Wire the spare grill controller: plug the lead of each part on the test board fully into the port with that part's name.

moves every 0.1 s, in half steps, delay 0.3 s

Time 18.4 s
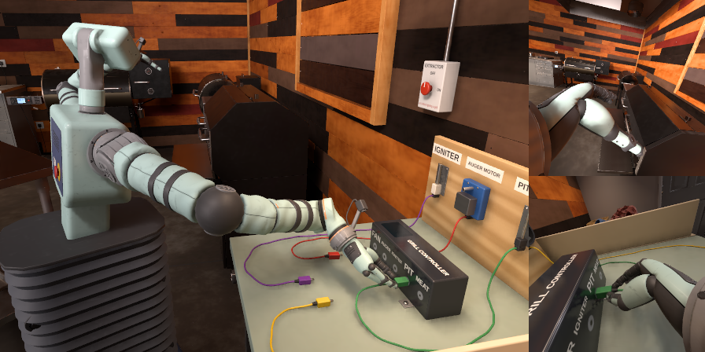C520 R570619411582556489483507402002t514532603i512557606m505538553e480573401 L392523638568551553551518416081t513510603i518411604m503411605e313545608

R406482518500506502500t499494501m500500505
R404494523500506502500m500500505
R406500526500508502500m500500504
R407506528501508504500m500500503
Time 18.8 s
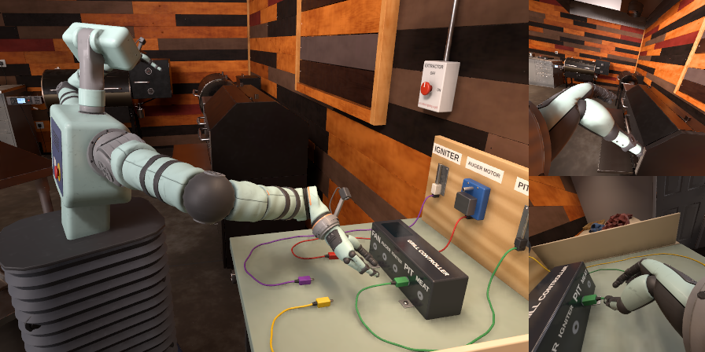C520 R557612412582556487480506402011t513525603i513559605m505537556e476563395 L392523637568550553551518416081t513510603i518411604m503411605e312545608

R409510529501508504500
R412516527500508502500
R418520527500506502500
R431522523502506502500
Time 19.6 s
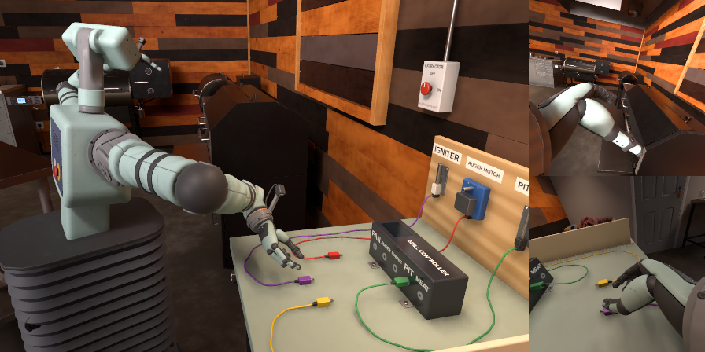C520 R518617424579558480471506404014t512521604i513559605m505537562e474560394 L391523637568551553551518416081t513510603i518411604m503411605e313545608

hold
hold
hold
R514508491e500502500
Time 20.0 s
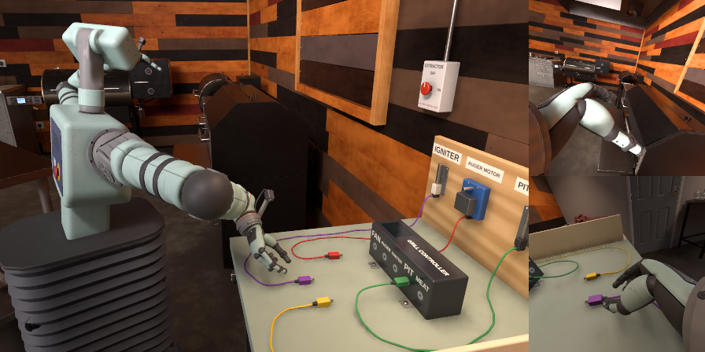C520 R513621426578559479470506405014t512521604i513559605m505537562e476563395 L392523638568551553551518416081t513510603i518411604m503411605e313545608

R528520484e500506500
R530526484
R523528489
R514522493
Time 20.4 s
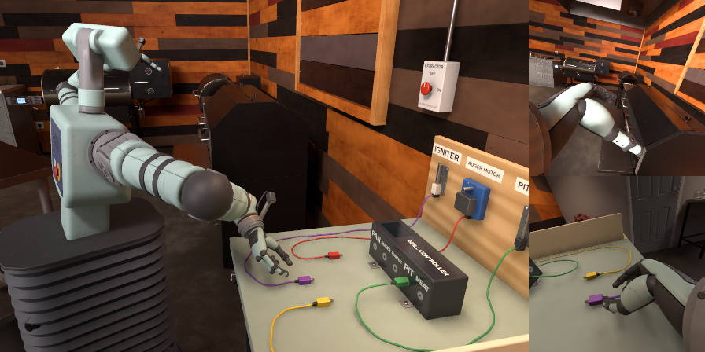C520 R515623425578559479470506405014t512521604i513559605m505537562e476563395 L391523638568551553551518416081t513510603i518411604m503411605e313546608

R505514497500500500500
R500506500
R500502500
hold
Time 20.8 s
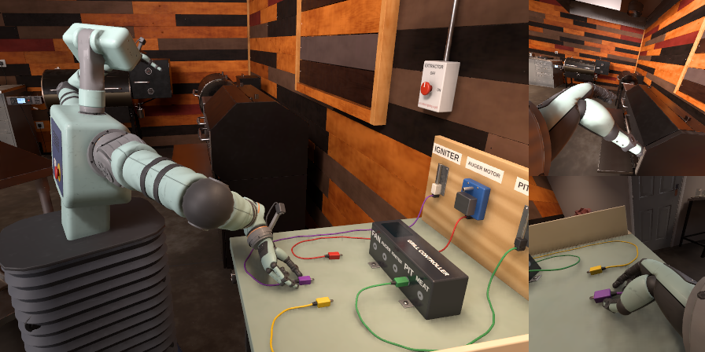C520 R520629423578559479470505405014t512521604i513559605m505537562e476567395 L392523637568551553551518416081t513510603i518411604m503411605e313546608

Ri499499500
Rt500502500i499498500
Rt500504500i499496500
hold
R502502500t500504500i499495500
Rt500503500i500495500
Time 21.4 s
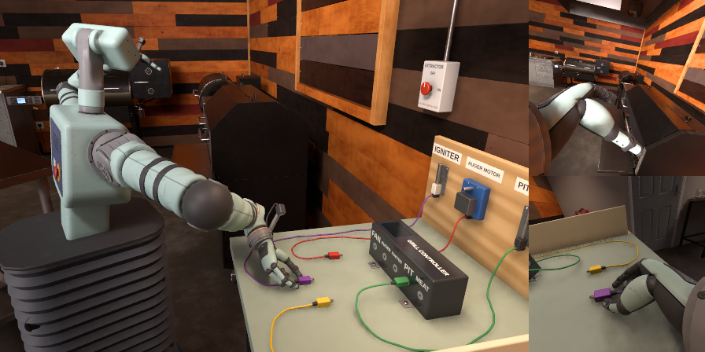C520 R520629423578559478470505405013t512521604i513558605m505537562e476568396 L391523638568551553551518416081t513510603i518411604m503411605e313546608

Rt500503500i500494500
Rt500503500i500494499
Rt500503500i500493499
Rt500504500i500493499
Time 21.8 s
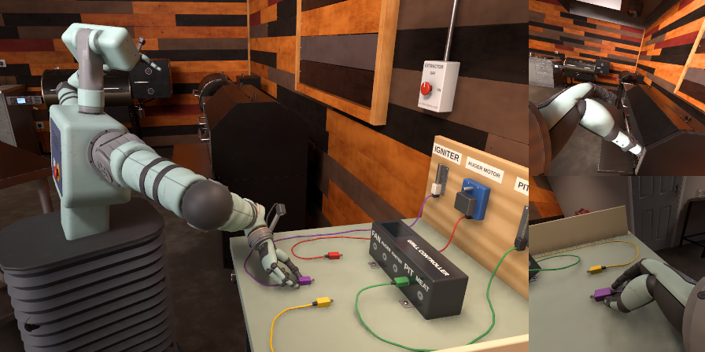C520 R520629423578559478470505405008t513526604i513556606m505537562e476568396 L391523638568550553551518416081t513510603i518411604m503411605e313546608

Rt500502499i499497499
Rt500506498i500493498m500500498
Rt501511496i501489496m500500497
Ri501488495
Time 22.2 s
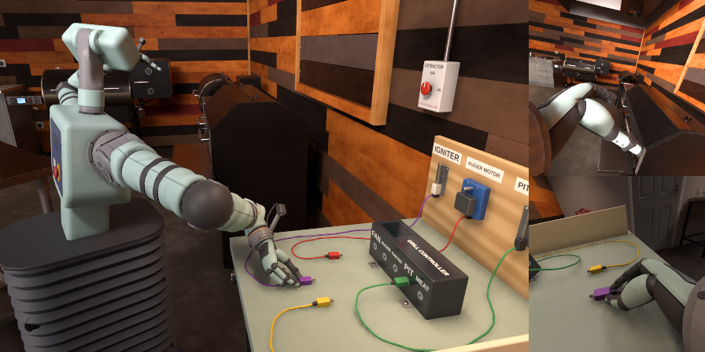C520 R520629423578559478470505405004t513528605i514551606m505537562e476568396 L391523638568551553551518416081t513510603i518411604m503411605e313546608

Rt501511497i502488496m500500497
Rm500500497
R498500500t501512496
Rm500500497
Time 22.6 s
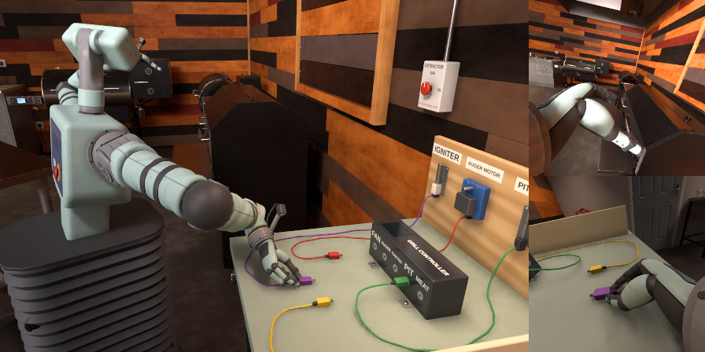C520 R520629423578559478470505405002t513529604i513550605m505537560e476568396 L391523638568551553551518416081t513510603i518411604m503411605e313546608

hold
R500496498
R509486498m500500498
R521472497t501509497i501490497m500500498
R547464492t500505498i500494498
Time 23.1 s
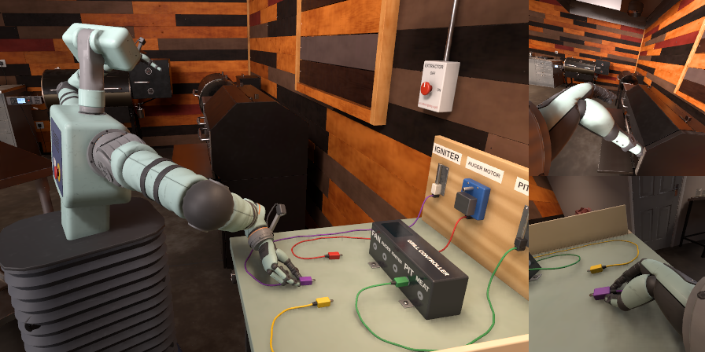C520 R520629423578559478470505405002t513529604i514550605m506537556e476568396 L391523638568551553551518416081t513510603i518411604m503411605e313546608

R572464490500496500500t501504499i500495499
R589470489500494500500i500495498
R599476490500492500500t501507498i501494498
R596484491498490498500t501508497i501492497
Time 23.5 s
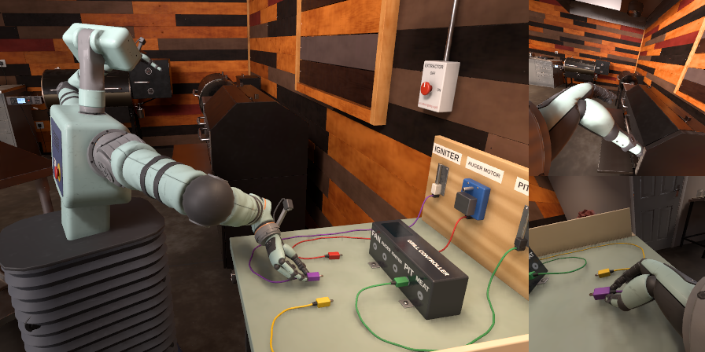C520 R526624422578559479470505405002t513529604i514550605m506537554e476565396 L392523637568550553551518416081t513510603i518411604m503411605e313546608

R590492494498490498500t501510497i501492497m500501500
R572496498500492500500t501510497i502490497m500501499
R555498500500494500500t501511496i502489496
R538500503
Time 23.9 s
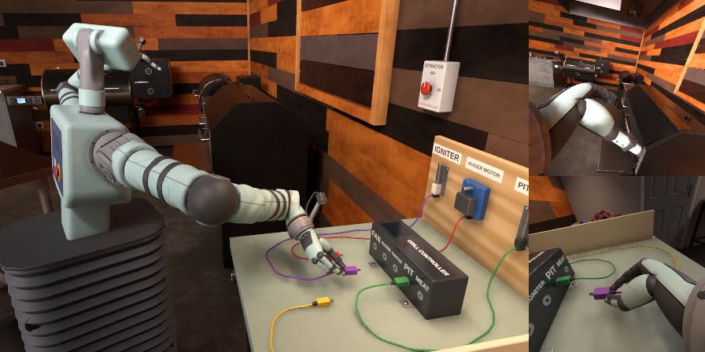C520 R547620420579559482475505403002t513529604i513550605m506537554e478567398 L392523637568551553551518416081t513510603i518411604m503411605e313546608

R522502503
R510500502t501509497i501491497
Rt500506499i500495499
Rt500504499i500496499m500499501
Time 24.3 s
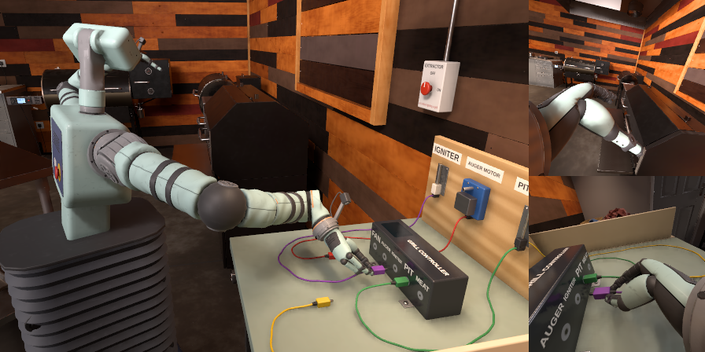C520 R561620420579560485478504402002t513529604i514549605m506538553e481572402 L392523637568551553551518416081t513510603i518411604m503411605e313546608

Rm500499502
R498498498500498498500
R500496498500490500500
R502496500500484500500
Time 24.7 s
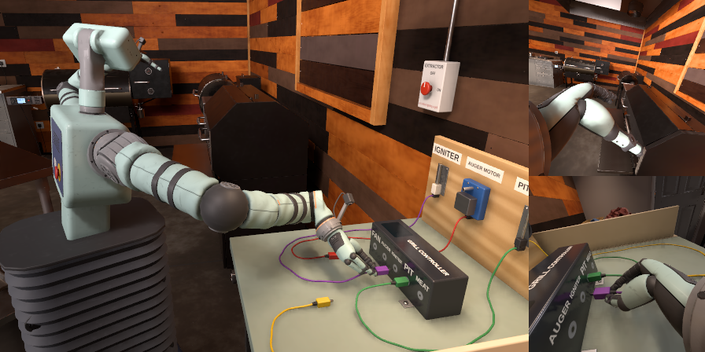C520 R562621421579559485479505402002t513529604i513550605m506538553e482573403 L392523637568551553551518416081t513510603i518411604m503411605e313546608

R502496500500488500500
R504496499
R506496501
R508496502
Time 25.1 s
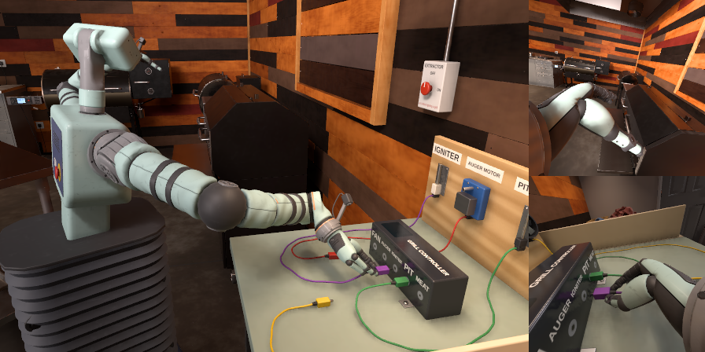C520 R563621421580559491485505401002t512529604i513550605m506537555e481571402 L392523637568551553551518416081t513510603i518411604m503411605e313546608

R508496502
R508496502
R509498504
R510498509
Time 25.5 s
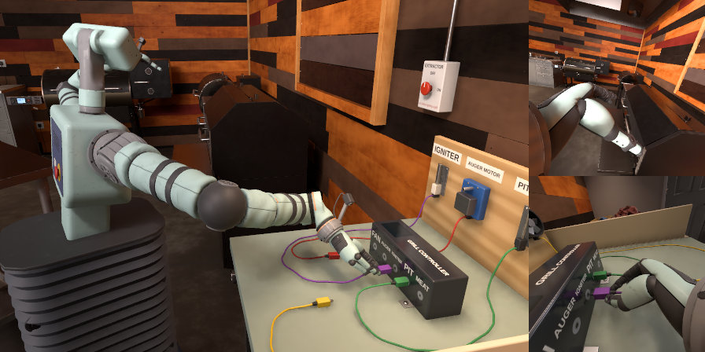C520 R564620421580559492487504401002t512529604i513550605m506537555e481571402 L392523637568551553551518416081t513510603i518411604m503411605e313546608

R512498511t501505499i501493498
R512498511t501506498i502491497
R514500511i502489496m500500499
R516502512t500506498i502487496
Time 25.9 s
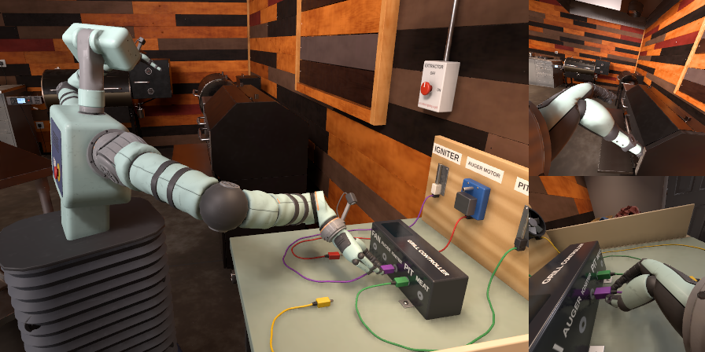C520 R566620422580559492487504401002t512530604i513551606m506537555e482573404 L391523637568550553551518416081t513510603i518411604m503411605e313546608

R518500512t500506498i502485495m500501498
R519500515t501507498
hold
R518502512i503481495
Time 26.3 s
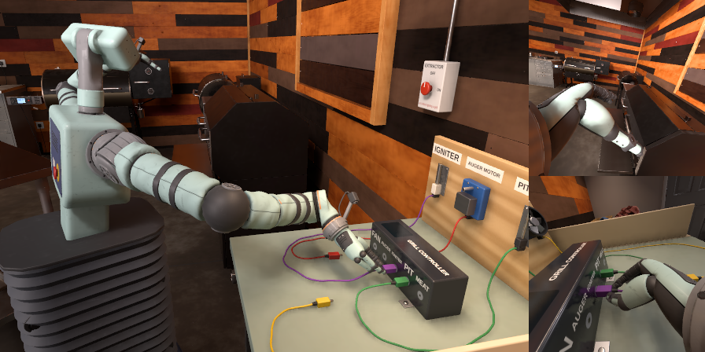C520 R567620423580559491486504401000t513533603i513554606m506537554e483574406 L391523637568550553551518416081t513510603i518411604m503411605e313546608

R517502508
R516500504t501502499
R507500497
R500500492
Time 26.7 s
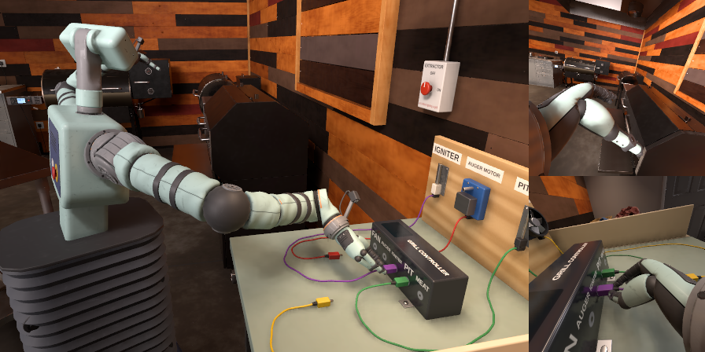C520 R568620424580560491486504401000t513538601i512558606m506538553e484575407 L390523637568550553551518416081t513510603i518411604m503411605e313546608

R499500494
Rt501506498i503484495
Ri503486496
Ri502486496
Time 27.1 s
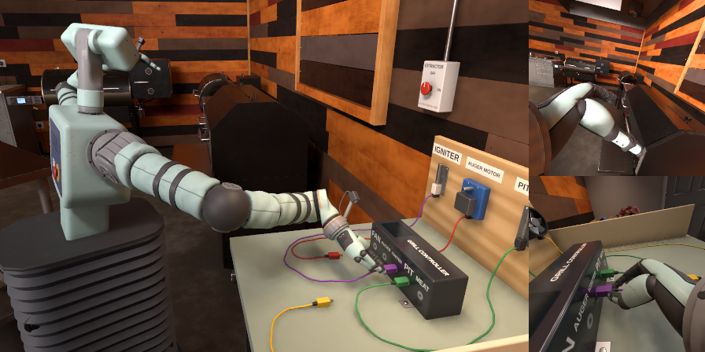C520 R568620423580559491486504401000t513535602i512555606m506538553e483574405 L391523637568550553552518416081t513510603i518411604m503411605e313546608

Rt500506498i501489497
R502498500t500502499i500496499
R498498500t500499500i500501500
Ri500501500
R498494500t500498500i500502500
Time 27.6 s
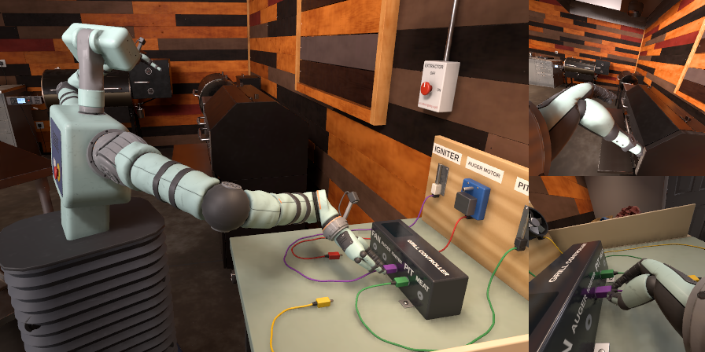C520 R567620423580559492487504401000t513534603i512554606m506538553e483573405 L391523638568550553551518416081t513510603i518411604m503411605e313546608

R488480497500502498500t500497500i500502500
R478466499500506498500t500493500i500505499m500500501
R454460512498508498500t500492501i500503499m500500502
R434464528498510498500t499492501i500501499m500498506
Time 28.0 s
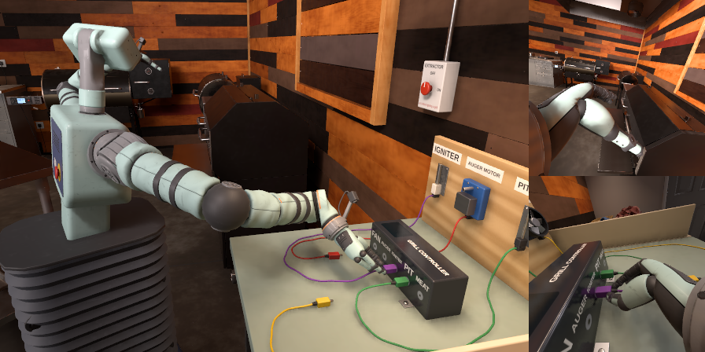C520 R567620423580559492487504401002t513533603i512556606m506538553e483573404 L392523638568551553551518416081t513510603i518411604m503411605e313546608

R430478546500514498500m500498506
R431492560500516498500t500496501m500499506
R437504570499516496500i500499500m500500504e528518541
R442512573499516496500e539492556
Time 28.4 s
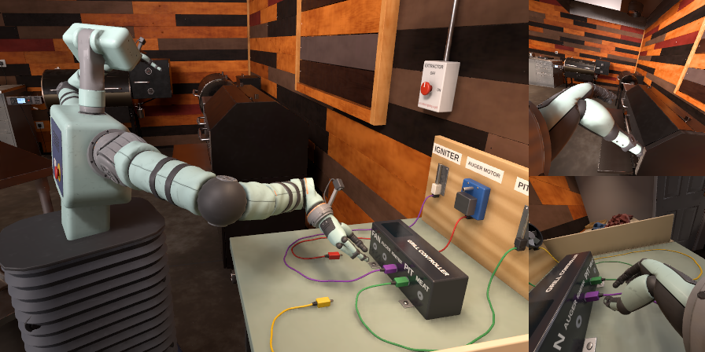C520 R556612427581558486480505402011t513524603i512559605m506537556e481569402 L391523637568550553551518416081t513510603i518411604m503411605e313546608

R447518570500514498500e544470567
R453522561500514498500m499500501e541464571
R463522547498512498500e535472572
R472522535500510498500e526482559
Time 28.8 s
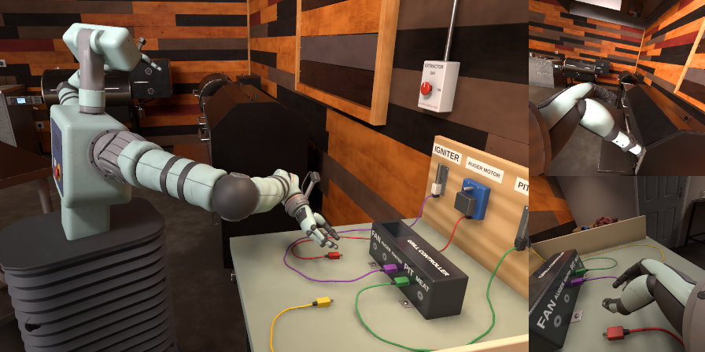C520 R543614442580555477469505405013t513521604i512558605m506536561e487570410 L392523637568551553551518416081t513510603i518411604m503411605e313546608

R481518520e514492538
R490512510500502500500
R495504503
hold
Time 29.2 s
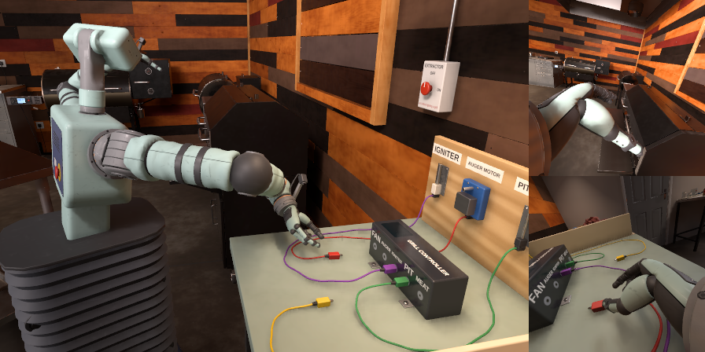C520 R535620451579554471462506408013t513521604i512558605m505536562e494564424 L391523638568551553551518416081t513510603i518411604m503411605e313546608

R498498500
hold
hold
hold
R513508489
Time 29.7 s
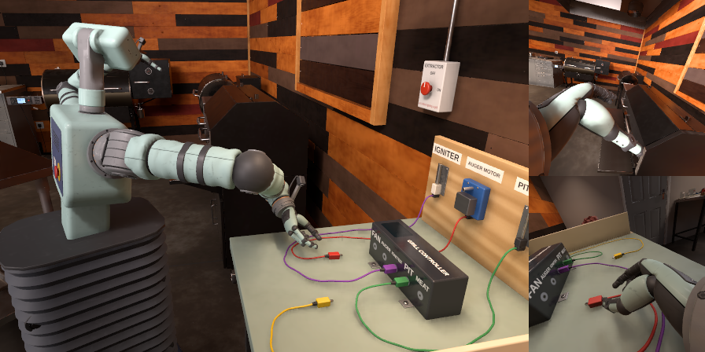C520 R534621452579554470462505408013t513521604i513558605m505536562e495564426 L391523638568551553551518416081t513510603i518411604m503411605e312546608

R527520481502498502500e495522487
R527526481500496502500e497518493
R522526486500496500500e498516500
R514520491e500514502
R505514495
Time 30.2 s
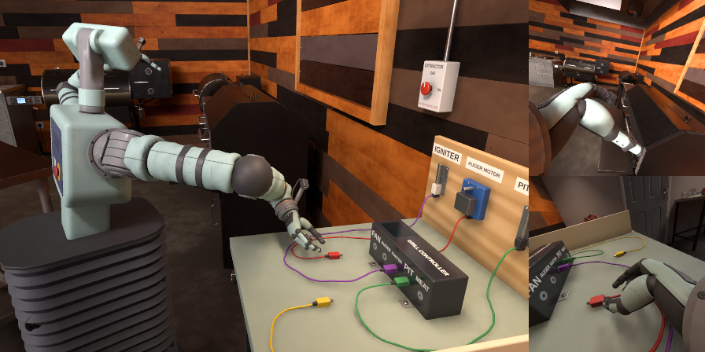C520 R537624450579554471462505408013t513521604i513558605m505536562e494566425 L391523638568551553551518416081t513510603i518411604m503411605e313546608

R500506500
hold
hold
hold
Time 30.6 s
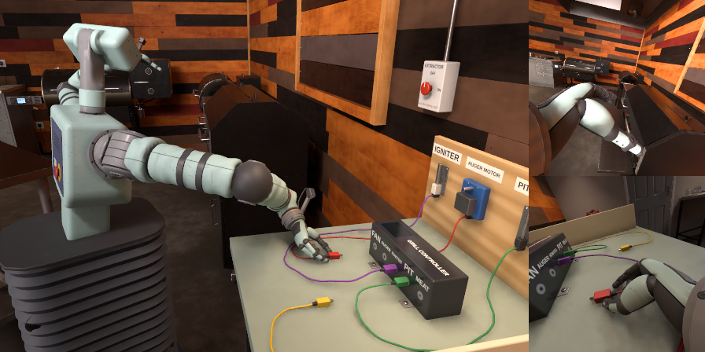C520 R541629448579554472463505407013t513521604i513558605m505536562e494569425 L391523638568551553551518416081t513510603i518411604m503411605e313546608

Rt500504500i500495500
hold
Rt500504500
Rt500504500i500495500
R498500498i500495500
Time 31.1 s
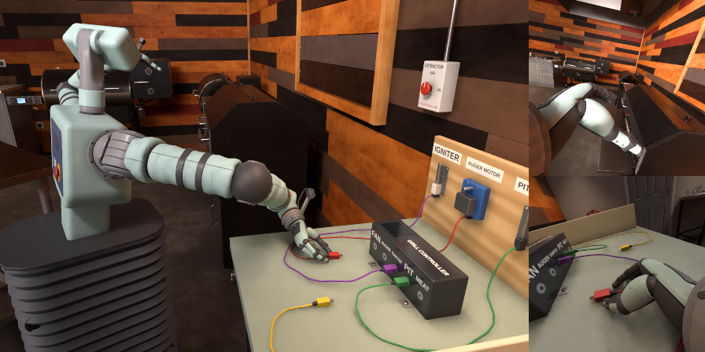C520 R541629449579554472463505407011t513523604i513557605m505536562e494569425 L391523638568551553551518416081t513510603i518411604m503411605e313546608

Rt500504500i500495500
Rt500504500i500494500
Rt500501500i500497499
Rt500505498i500493497m500501499
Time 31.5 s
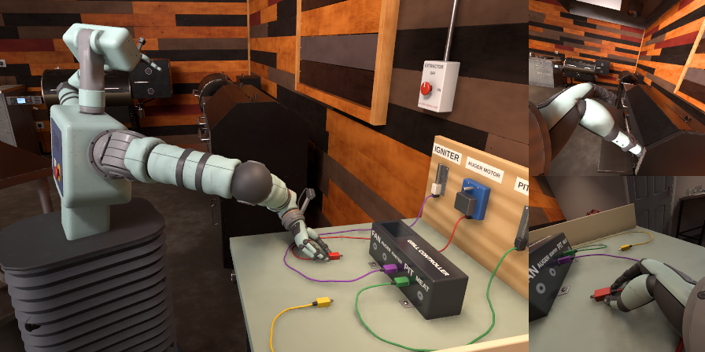C520 R541629448579554472463505407005t513526604i514552606m505536562e494569425 L391523638568551553551518416081t513510603i518411604m503411605e313546608

Rt501510496i502489495m501500497
Rt501512496i502488496
Rt501512496m500500497
R498498500t500508498i500493498m500500497
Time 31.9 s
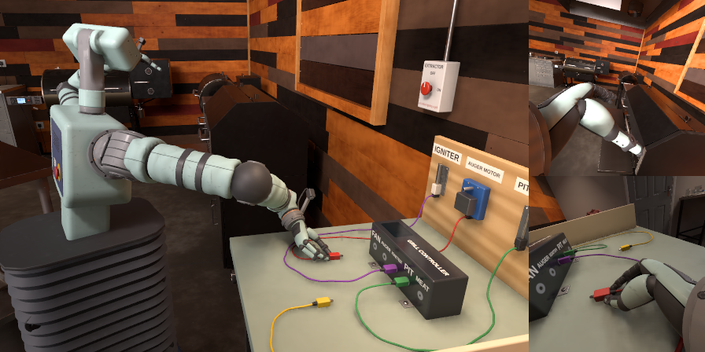C520 R541629448579554472463505407003t513527604i513550605m505537561e494569425 L391523638568551553551518416081t513510603i518411604m503411605e313546608

Rt500504499i500496499
Rm500500497
Rt500507498i500495498
R501490496t500508498i500494498m500500498
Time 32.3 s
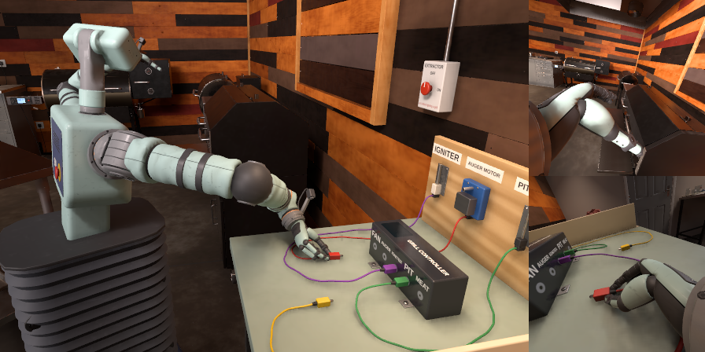C520 R541629448579554472463505407003t513528604i514549605m505537558e494569425 L391523638568551553551518416081t513510603i518411604m503411605e313546608

R502478490t501509497i501493497m500501498
R512466476500496500500t501508498i501494498
R527458455500492500500t501505499i501496499
R540462441502488500500
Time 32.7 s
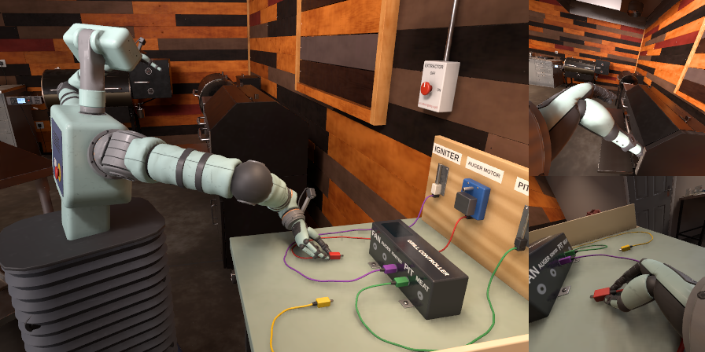C520 R542628448579555472463505407003t513527604i513549605m505537555e494569425 L392523638568551553551518416081t513510603i518411604m503411605e313546608

R549474439502486500500m500500501
R550486450502484500500t501507498i501493498
R546494467500486500500t501508497i501492497m500500499
R537498482500490498500t500509497i501491497
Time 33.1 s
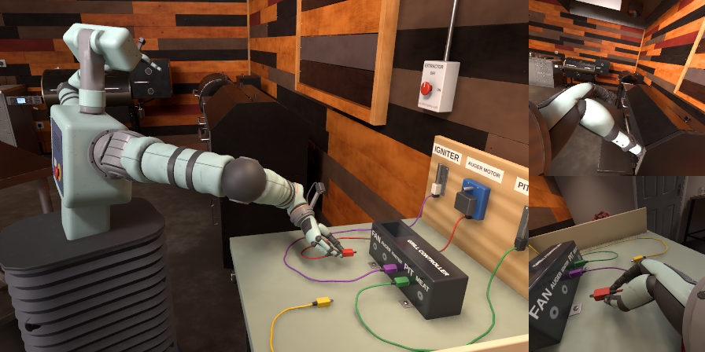C520 R549621438580555478470506405003t513528604i514550605m505538554e491564416 L391523637568550553551518416081t513510603i518411604m503411605e313546608

R525502491t500510497i501490497
R513502499t501511496i502489496
Rt501507498i501493498
Rt501504499i501496499
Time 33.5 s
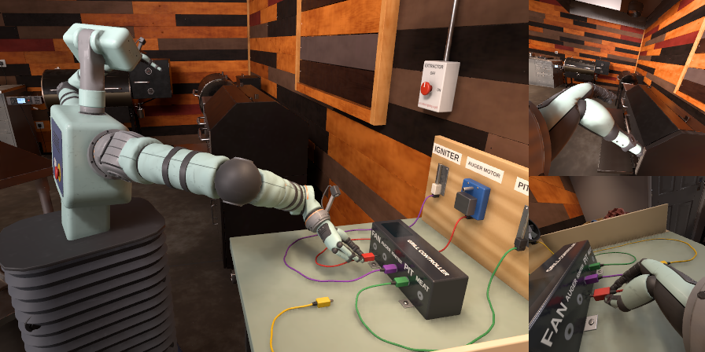C520 R558620432582555485478506403003t513528604i513549605m505538553e488563411 L392523637568551553551518416081t513510603i518411604m503411605e313546608

Rm500500501
Rm500500502
R502496498t500505499
R510496502500498502500
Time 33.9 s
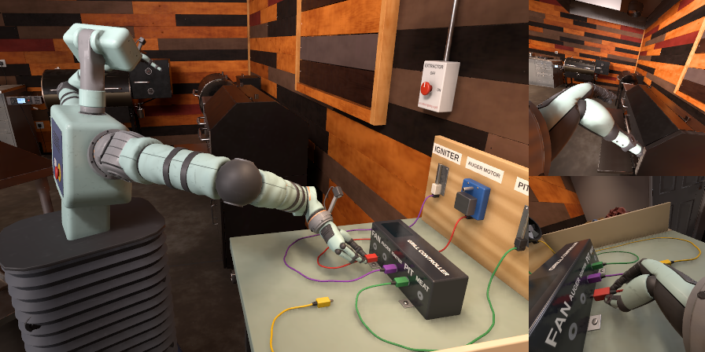C520 R560621432582555485478507403003t513528604i513550605m505538553e488563412 L392523637568551553551518416081t513510603i518411604m503411605e313546608

R512498503
R508498502
R508496502
R508496502
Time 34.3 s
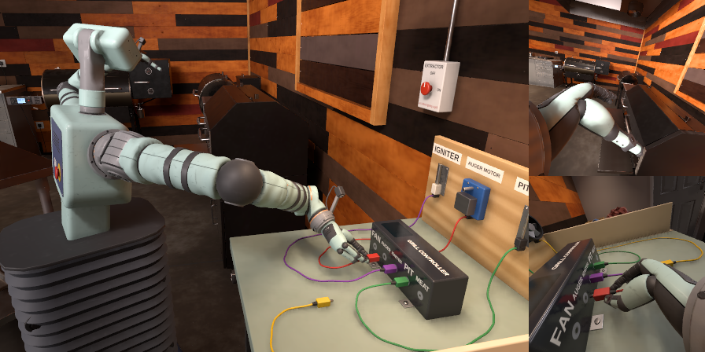C520 R561621433582556486479506402003t513528604i514550606m505538555e489564412 L392523637568551553551518416081t513510603i518411604m503411605e313546608

R508496502
R509498506t501506498i501494498
R512500511t502507498i501492497
R514500511i501489497m500500499
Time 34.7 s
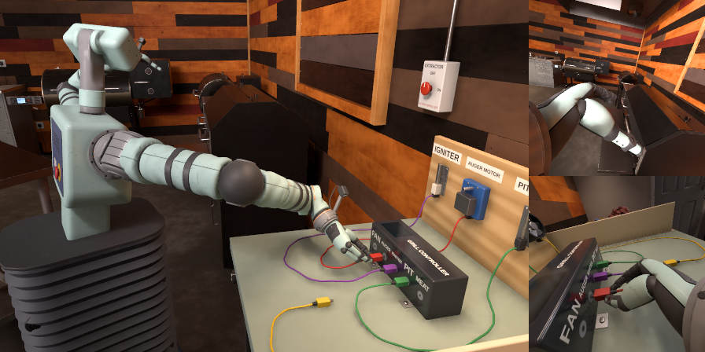C520 R563620433582556486479506402003t512528604i514550606m505538555e489564413 L391523637568550553551518416081t513510603i518411604m503411605e313546608

R516498512t501506498
R517498514t501506498i502486496m500500498
R519500515t501507498i503483495
R519500517
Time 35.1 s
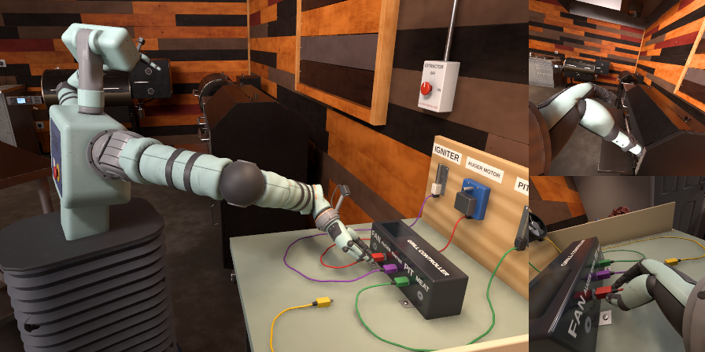C520 R564621434582556485479506402001t513531603i513553606m506538555e490566415 L391523637568550553551518416081t513510603i518411604m503411605e313546608

R519500515i503481494
hold
hold
R517500506
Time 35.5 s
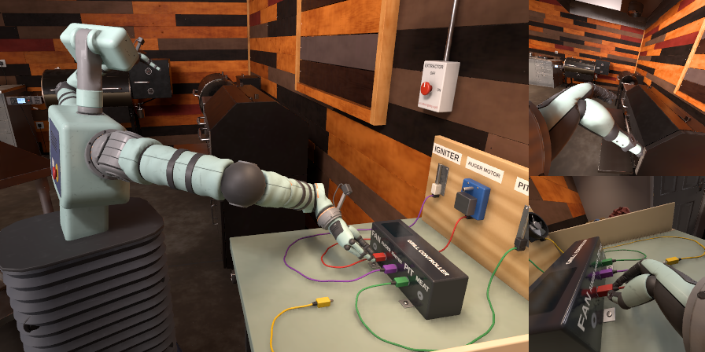C520 R566620436581556485478506403000t513536602i512557607m506538553e491567418 L391523637568550553551518416081t513510603i518411604m503411605e313546608

R512500501
R502500492
R498500491
Rt500504498i503481495
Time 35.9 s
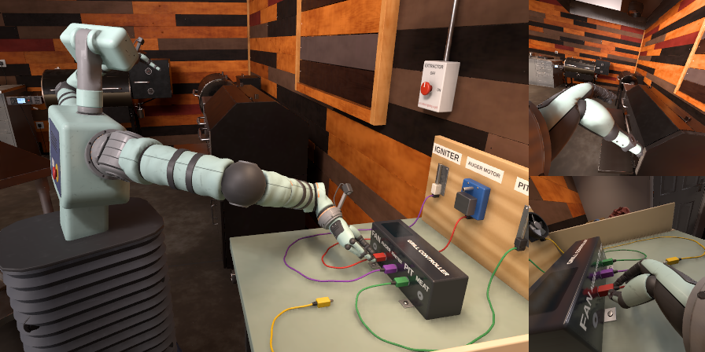C520 R566620436581556485478506403000t514538602i512559607m506538553e491567418 L390523637568550553551518416081t513510603i518411604m503411605e313546608

Rt500507497i503484495
R502498500
hold
Rt500504499i501492498
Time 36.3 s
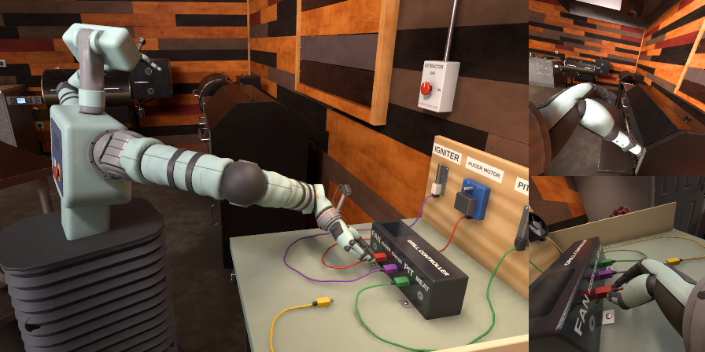C520 R565620435582556486479506402000t514534603i512555606m506538553e491566416 L391523638568551553552518416081t513510603i518411604m503411605e313546608

R500498500t500501500i500501500
Rt500499500
Rt500498500i500502500
R493486496t500497500i500502500
R481468494t500497500i500502500
R458460484502500502500t500493501i500504499m500499503
